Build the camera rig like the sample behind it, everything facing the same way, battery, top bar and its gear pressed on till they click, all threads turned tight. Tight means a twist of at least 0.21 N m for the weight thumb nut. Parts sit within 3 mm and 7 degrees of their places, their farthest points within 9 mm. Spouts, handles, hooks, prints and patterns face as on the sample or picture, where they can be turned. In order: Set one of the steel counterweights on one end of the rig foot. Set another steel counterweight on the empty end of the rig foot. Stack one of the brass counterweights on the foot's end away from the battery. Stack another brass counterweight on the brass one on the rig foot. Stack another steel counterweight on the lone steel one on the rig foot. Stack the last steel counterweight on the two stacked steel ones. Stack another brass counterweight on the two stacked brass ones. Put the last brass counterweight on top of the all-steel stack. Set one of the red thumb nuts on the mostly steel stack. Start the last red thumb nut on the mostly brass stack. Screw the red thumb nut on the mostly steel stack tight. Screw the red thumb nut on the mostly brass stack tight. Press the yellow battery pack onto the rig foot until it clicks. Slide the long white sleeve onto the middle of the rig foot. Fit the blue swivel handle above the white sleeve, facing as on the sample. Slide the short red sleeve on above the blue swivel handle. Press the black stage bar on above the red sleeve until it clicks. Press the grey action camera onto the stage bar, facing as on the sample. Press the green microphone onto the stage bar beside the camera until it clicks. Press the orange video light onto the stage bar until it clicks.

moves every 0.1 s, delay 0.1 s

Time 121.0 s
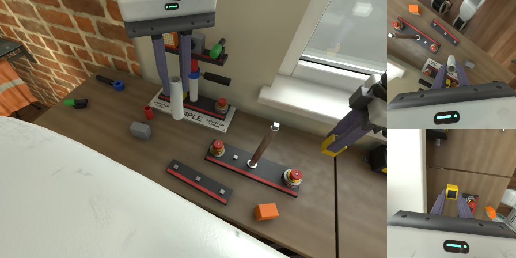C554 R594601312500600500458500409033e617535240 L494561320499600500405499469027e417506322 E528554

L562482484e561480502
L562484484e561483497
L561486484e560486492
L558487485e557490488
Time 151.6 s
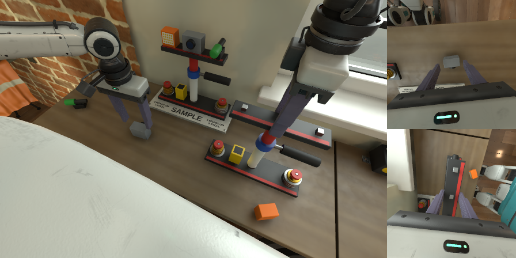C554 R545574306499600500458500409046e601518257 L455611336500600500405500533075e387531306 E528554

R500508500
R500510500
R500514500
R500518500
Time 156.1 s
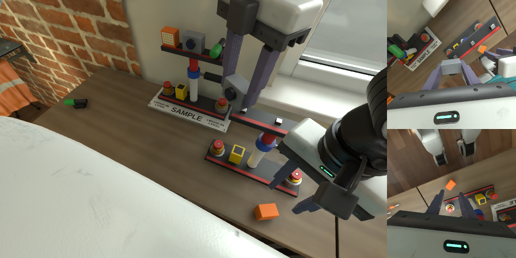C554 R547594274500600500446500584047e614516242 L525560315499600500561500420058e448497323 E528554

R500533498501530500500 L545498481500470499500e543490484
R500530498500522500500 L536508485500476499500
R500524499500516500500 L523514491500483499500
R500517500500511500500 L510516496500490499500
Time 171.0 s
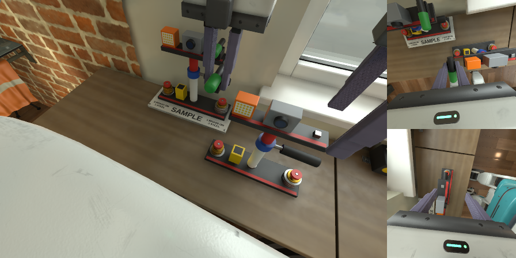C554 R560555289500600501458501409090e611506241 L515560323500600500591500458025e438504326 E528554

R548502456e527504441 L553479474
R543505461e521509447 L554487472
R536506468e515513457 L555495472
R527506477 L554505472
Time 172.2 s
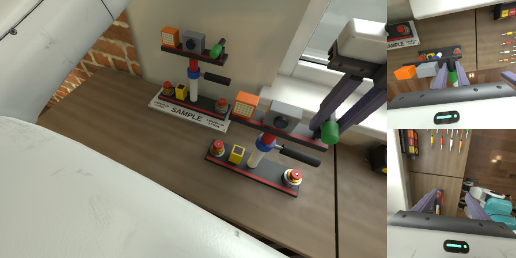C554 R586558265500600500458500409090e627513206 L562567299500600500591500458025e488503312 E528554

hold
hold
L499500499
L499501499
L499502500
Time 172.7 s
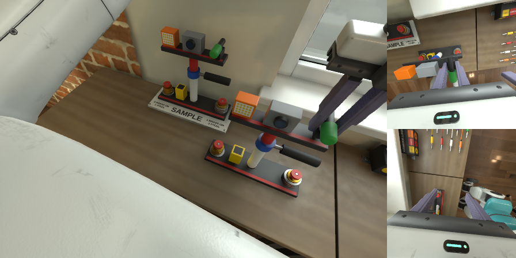C554 R586558265500600500458500409090e627513206 L562568299500600500591500458025e488503312 E528554

L500504500
L500507500
L500508500
L500508500
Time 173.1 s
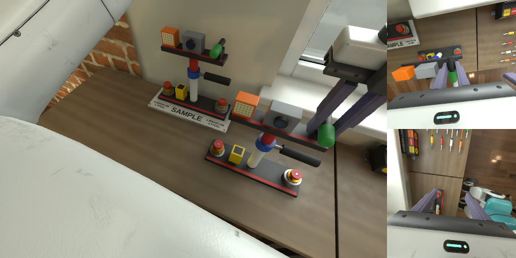C554 R586558265500600500458500409090e627513206 L562570299500600500591500458025e488504312 E528554

L500509500
L500510500
L500515500
L500519500
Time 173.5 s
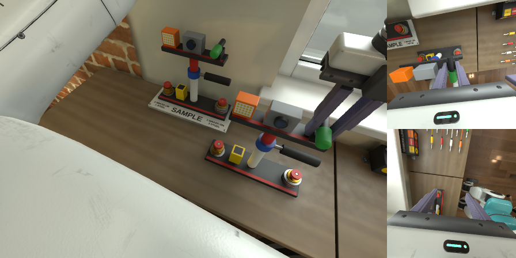C554 R587558265500600500458500409090e627513206 L562571299501600500591500458025e488505313 E528554

L499519500
L499518499
L500511500
L500504500
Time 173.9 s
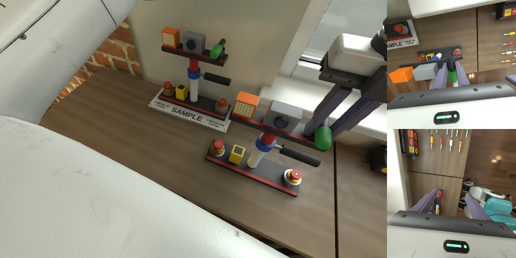C554 R587558265500600500458500409090e627513206 L562572299500600500591500458025e489506313 E528554

L500502499
hold
hold
hold
R500500500 L500500500500500500500
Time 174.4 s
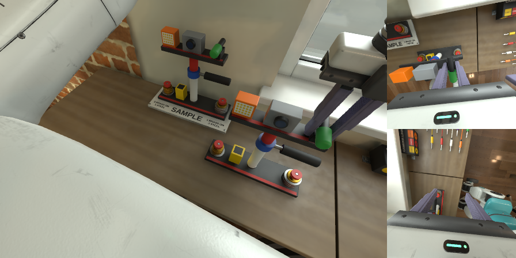C554 R586558265500600500458500409090e627513206 L562571299500600500591500458025e488505313 E528554

hold
hold
hold
L500500500500500500512
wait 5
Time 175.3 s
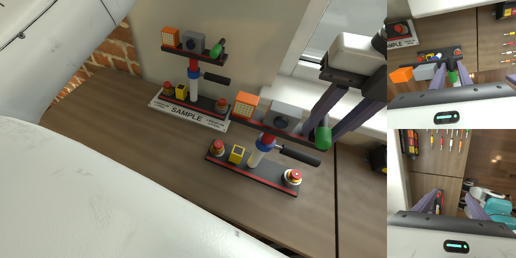C554 R586558265500600500458500409090e627513206 L562571299500600500591500458037e488505313 E528554

hold
L500494500
L500486499
L499477499
L498472500500500501540
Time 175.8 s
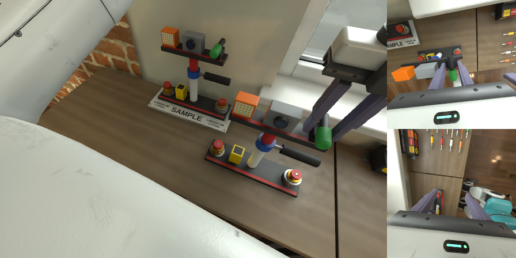C554 R586558265500600500458500409090e627513206 L562568299500600500591500458037e488504313 E528554

L490475504500500500540
L478482507500500500540
L462488512500500500540e464490517
L450492515500500500536e452492521
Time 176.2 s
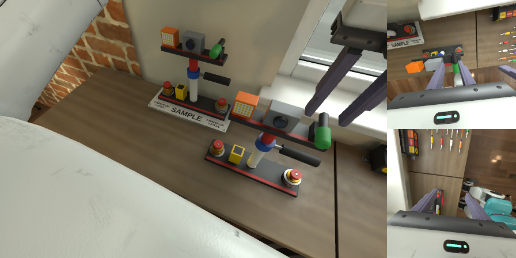C554 R586558265500600500458500409090e627513206 L558559300500600500591500458044e483500314 E528554

L443496517e446497521
L440499518e443502519
L439501518e442505515
L439503517e441507510
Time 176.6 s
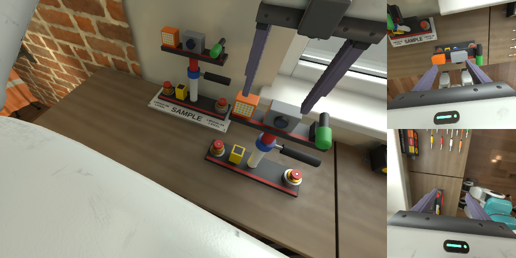C554 R586558265500600500458500409090e627513206 L533556307501600501591499458090e460498322 E528554

L439504516e441510505
L439505516e441514501
L439507516e441516496
L441509515e443517491
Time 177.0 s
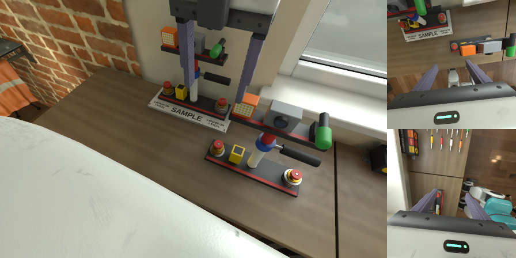C554 R586558265500600500458500409090e627513206 L510557314501600501591499458090e433502325 E528554

L448509513
L456508511
L467507509
L478505507
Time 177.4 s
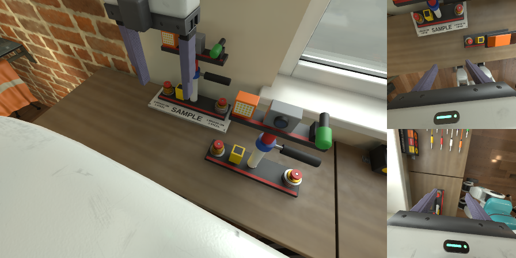C554 R586558265500600500458500409090e627513206 L486560320501600501591499458090e410510320 E528554

L488503504
hold
hold
hold
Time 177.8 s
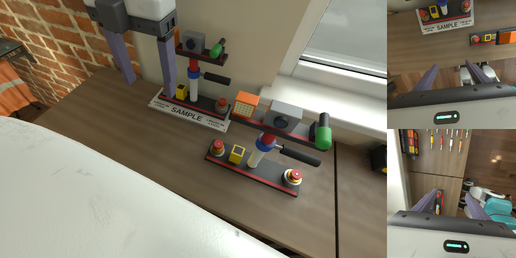C554 R586558265500600500458500409090e627513206 L478562322501600500591500458090e405513318 E528554

hold
hold
hold
hold
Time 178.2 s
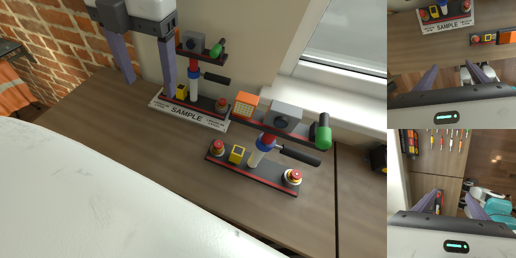C554 R586558265500600500458500409090e627513206 L478562322500600500591500458090e405513318 E528554

hold
hold
hold
hold
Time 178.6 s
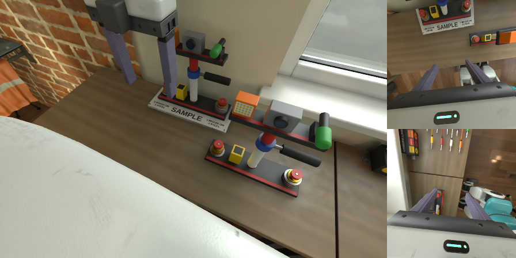C554 R586558265500600500458500409090e627513206 L478562322500600500591500458090e405513318 E528554

done
